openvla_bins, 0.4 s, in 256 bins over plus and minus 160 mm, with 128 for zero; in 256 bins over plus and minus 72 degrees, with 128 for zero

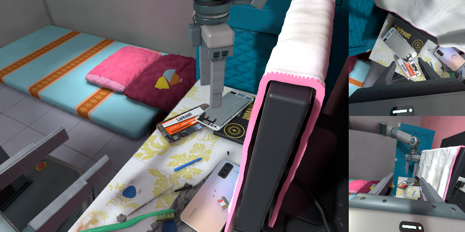R -140 52 381, 58 -57 58, 81 36 -46, 92. L 83 -58 595, 7 75 66, 16 64 -75, 79. Camera 460, -5 -73 -68

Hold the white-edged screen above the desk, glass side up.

128 128 128 128 128 128 183 144 128 146 122 110 107 176
